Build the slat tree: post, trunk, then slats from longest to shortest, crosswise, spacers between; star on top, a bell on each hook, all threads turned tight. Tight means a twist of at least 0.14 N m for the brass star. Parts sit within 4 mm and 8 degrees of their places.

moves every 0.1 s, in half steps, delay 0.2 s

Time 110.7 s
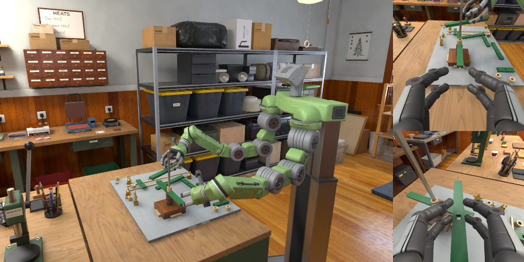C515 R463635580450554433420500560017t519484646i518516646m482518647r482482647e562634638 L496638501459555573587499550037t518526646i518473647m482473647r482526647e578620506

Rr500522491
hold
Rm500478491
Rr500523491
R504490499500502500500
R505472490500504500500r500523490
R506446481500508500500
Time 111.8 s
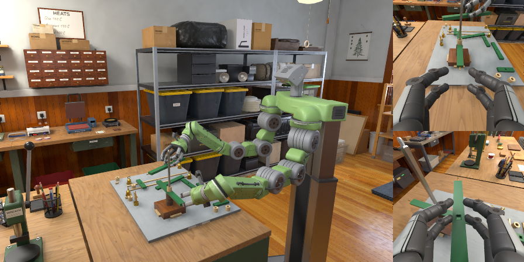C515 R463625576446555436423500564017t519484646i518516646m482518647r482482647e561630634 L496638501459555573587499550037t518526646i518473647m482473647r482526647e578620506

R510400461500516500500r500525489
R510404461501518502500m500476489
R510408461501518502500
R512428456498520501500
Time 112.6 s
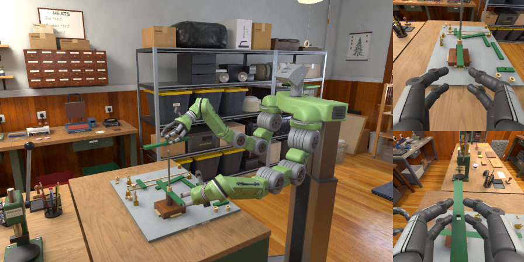C515 R466590557431555452443501582017t519484646i518516646m482518647r482482647e559607616 L496638501459555573587499550037t518526646i518473647m482473647r482526647e578620506

R503514501r500527488
hold
hold
hold
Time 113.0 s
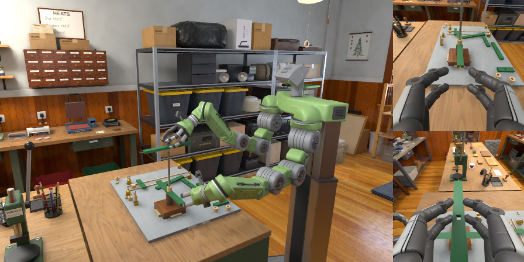C515 R467594552428555457448500586017t519484646i518516646m482518647r482482647e561609613 L496638500459555573587499550037t518526646i518473647m482473647r482526647e578620506

Rm500474488
Rr500528487
R501498504
hold
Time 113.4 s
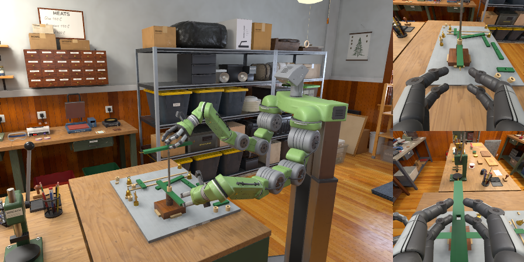C515 R467594552428554457448500586017t519484646i518516646m482518647r482482647e561609613 L496638501459555573587499550037t518526646i518473647m482473647r482526647e578620506

R501500504
R501504504500502500500m500473488r500529487
R501506504
R503508503
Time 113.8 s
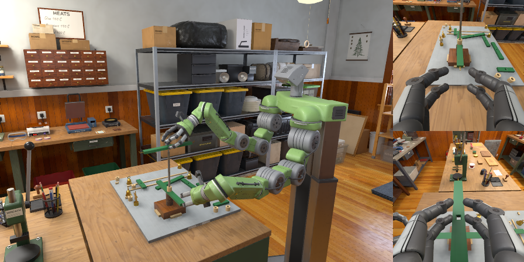C515 R467594552428554457448500586017t519484646i518516646m482518647r482482647e561610613 L496638501459555573587499550037t518526646i518473647m482473647r482526647e578620506

R503508503r500529486
R503508503
R503508503m500472487r500530486
R503508503
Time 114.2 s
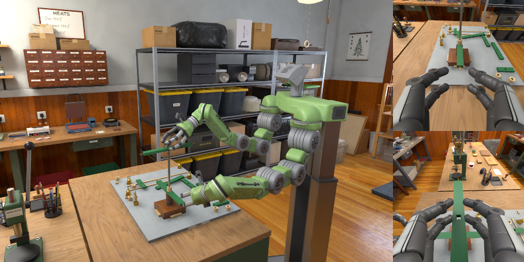C515 R467596552428555457449500586017t519484646i518516646m482518647r482482647e562611613 L496638501459555573587499550037t518526646i518473647m482473647r482526647e578620506

R503508503
R503508503
R501506504
Rr500531485
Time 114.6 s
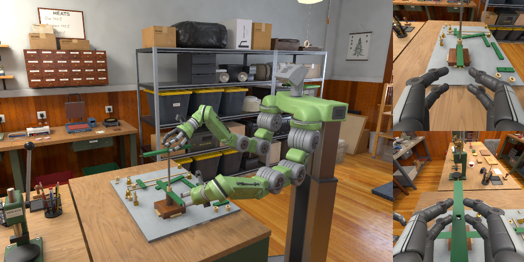C515 R467599552428555457449500586017t519484646i518516646m482518647r482482647e562613613 L496638501459555573587499550037t518526646i518473647m482473647r482526647e578620506

Rm500471486
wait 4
R503496503m500470486
Rr500532484
hold
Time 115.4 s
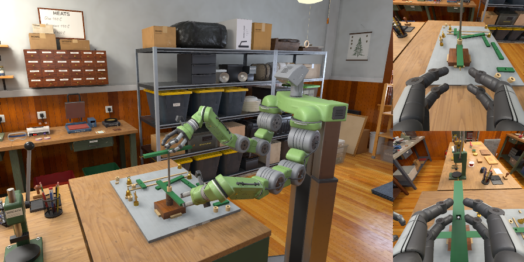C515 R467599552428555457449500586017t519484646i518516646m482518647r482482647e562613614 L496638501459555573587499550037t518526646i518473647m482473647r482526647e578620506

R503498503
Rm500470485
R503506503m500469485
R503524503
R503544501r500533483
R501562502e506546506 Le497496499
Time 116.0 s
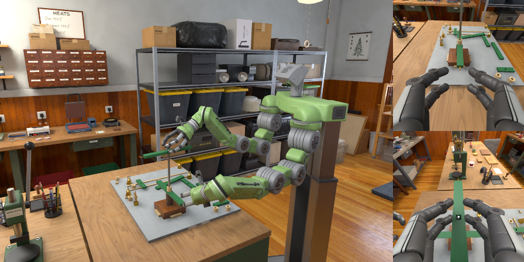C515 R467600552428555457449500586017t519484646i518516646m482518647r482482647e562613614 L496638501459555573587499550037t518526646i518473647m482473647r482526647e578620506

R501570502498500501500t500504500i500496500m500488496r500513495
R501574502t500503499i500496499m500491497r500509497
R503572501t500507497i500490496m500487495r500513495
R503574503t500510495i500485493m500480492r500520492
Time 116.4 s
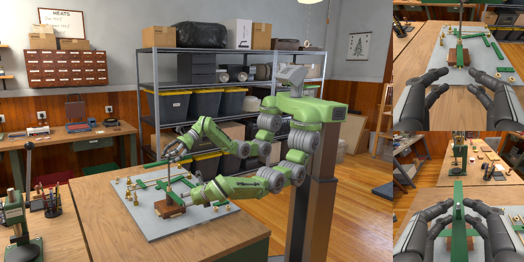C515 R467616552428554457449500586012t519486646i518514646m482519647r482482647e565624616 L496638501459555573587499550037t518526646i518473647m482473647r482526647e578619506

R503574501t500510495i500485493m500477490r500522490
R501574502500498500500t500506498i500491496m500478491r500522491
R501568502t500500501i500499500m500485494r500515494
R501558502t500494502i500508503m500493498r500507498
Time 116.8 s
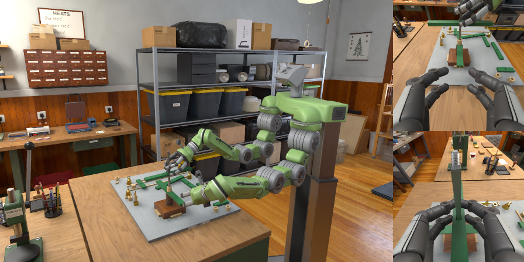C515 R467632552428554457448500586000t519493643i518505642m482518647r482482647e569633618 L496638501459555573587499550037t518526646i518473647m482473647r482526647e578619506

R503546501i500507503
R503532501t500497501i500504502m500491498r500509498
R503522503m500490497r500509497
R503510503t500496501i500505501m500496498r500504498
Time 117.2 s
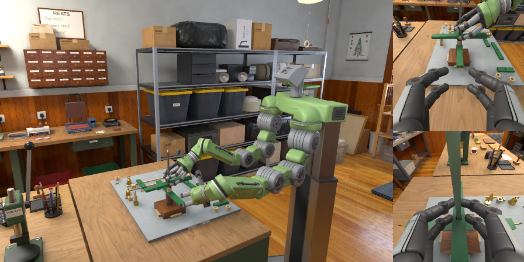C515 R467643552428554456448500585008t519487645i518511645m482519647r482481647e571638620 L496638501459555573587499550037t518526646i518473647m482473647r482526647e578619506

Rt500490501i500512501m500503499r500496499
Rt500487501i500515501m500507499r500493499
Ri500511501m500507500r500493500
hold
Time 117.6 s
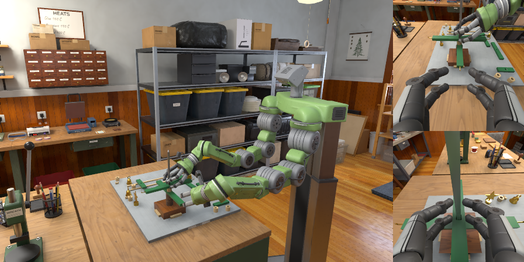C515 R467645552428554456448500585026t519479646i518520646m482522646r482478646e571639620 L496638501459555573587499550037t518526646i518473647m482473647r482526647e578619506

Rm500502500
hold
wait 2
R515484512t500499500i500501500m500501500 L505498490494500513500
R529466522 L510498473489500525500
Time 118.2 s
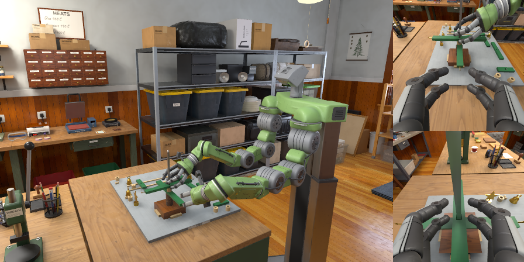C515 R467644552428554456448500585036t519474646i518526646m482526646r482474646e571638620 L496638501459555573587499550037t518526646i518473647m482473647r482526647e578619506

R541448528i500501500 L516498446486500528500
R551440527501498497500i500499500 L516498429487500523500
R565458518504488492500t500504499i500494499m500494499r500506499 L511498439499500503500
R578486505509478489500t500501500i500499500m500498500r500501500 L506498460510500480500
